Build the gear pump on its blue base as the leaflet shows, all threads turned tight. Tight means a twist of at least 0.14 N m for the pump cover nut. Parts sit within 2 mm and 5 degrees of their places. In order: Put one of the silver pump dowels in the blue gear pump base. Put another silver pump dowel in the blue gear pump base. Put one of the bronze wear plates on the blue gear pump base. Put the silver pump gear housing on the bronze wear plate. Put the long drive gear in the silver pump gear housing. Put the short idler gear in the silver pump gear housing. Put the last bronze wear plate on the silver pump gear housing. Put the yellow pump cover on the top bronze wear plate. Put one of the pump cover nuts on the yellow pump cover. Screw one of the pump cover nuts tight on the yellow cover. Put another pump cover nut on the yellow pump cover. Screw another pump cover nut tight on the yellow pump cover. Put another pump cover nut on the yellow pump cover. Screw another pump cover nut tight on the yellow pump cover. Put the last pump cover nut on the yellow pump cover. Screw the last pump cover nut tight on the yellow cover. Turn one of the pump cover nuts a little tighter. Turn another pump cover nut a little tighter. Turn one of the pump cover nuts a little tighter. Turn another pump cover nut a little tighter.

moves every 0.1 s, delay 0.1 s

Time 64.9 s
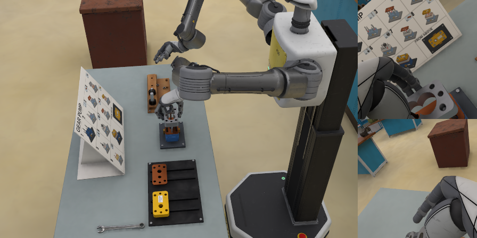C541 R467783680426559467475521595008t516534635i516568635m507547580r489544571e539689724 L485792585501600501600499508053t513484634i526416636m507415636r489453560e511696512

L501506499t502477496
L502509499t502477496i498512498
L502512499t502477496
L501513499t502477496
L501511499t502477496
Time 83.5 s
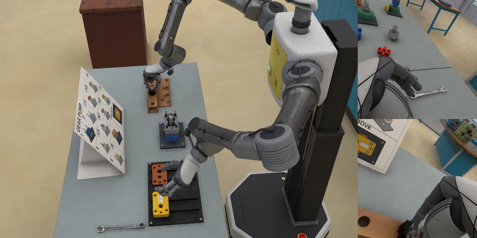C541 R461807655493600501402493520003t516536634i517562635m507547577r489543569e516691698 L479783490422559523513479597067t512491634i526407636m506408635r489456571e564702448

Rt501508498i501493498m500500497r500500497
R501498500t501509497i501492497m500500497r500500497
R501496500t500506499i500496499m500500497r500500497
R501493501t500505499m500500497r500501497
R501490501
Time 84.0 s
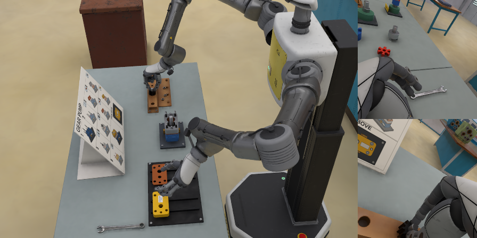C541 R461807655493600501402493520002t516537634i517561635m507547573r489544564e516691698 L479783490422559523513479597067t512491634i526407636m506408635r489456571e564702448

R501487500t500505499i501495499m500500499r500501499
R501485500t500505499r500501501
R501488501i501494498m500500501
R501493501t500507498i501493497r500501500
Rt500508498i501492497m500500499r500500499
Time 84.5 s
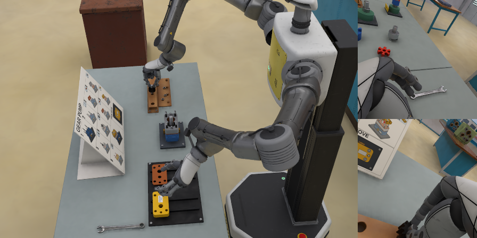C541 R461801655493600501402493520001t516537634i517561635m507547572r489545564e518687699 L479783490422559523513479597067t512491634i526407636m506408635r489456571e564702447

Rt501509497i501492497m500501497r500501498
Rt501510497i502491497r500501498
R501492500t501511497i502490497m500501498r500501498
R502481500t501511497e504486498
R505472494500499500500t501511497m500500499
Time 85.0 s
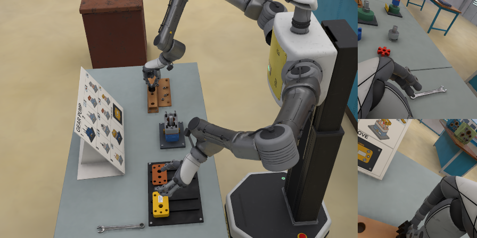C541 R460799655493600501402493520001t516538634i518561635m507549569r489547561e519684699 L479783490423559523513479597067t512491634i526407636m506408635r489456571e564702447

R511469482500498499500t501510497i501489496r500500499
R518473468500497499500t501510497
R523481457501495499500
R526489452501494498500e489491470
R527492450500495498500e487493465
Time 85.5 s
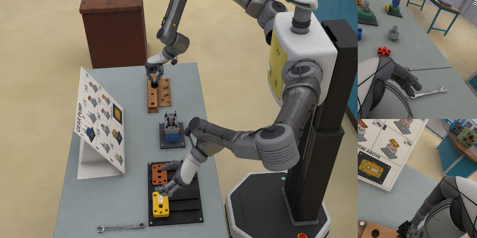C541 R469787638495600501401494513001t516538634i517561635m507549568r489547560e518676691 L479783490422559523513479597067t512491634i526407636m506408635r489456571e564702448

R527491451500495498500t501510497e488494464
R528490451500495498500t501510497e489494463
R526491451500494499500t501510497e490496461
R523493451500494499500t501510497e491498460
R519495452500495498500t501510497e492500461
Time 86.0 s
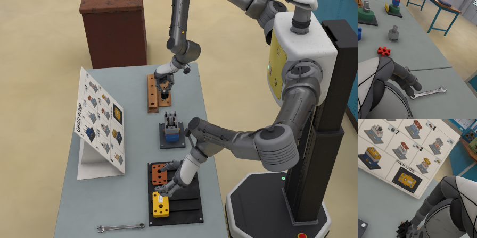C541 R480783614496600501400496505001t516538634i517561635m507549568r489547560e512673672 L479783490422559523513479597067t512491634i526407636m506408635r489456571e564702448

R514496453499495498500t501510497e493502462
R509499457499496499500t501510497e494505464
R506504461499496499500t501510497e494509467
R504510471499497499500t501510497
R503516486t501510497
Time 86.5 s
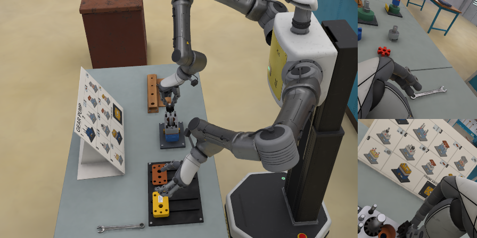C541 R484785590499600501400499497001t516538634i517561635m507549568r489547560e508675654 L479783490422559523513479597067t512491634i526407636m506408635r489456571e564702448

R502516498t501510497
Rt501510497
R501501502t501510497
Rt501510497
Rt500510497
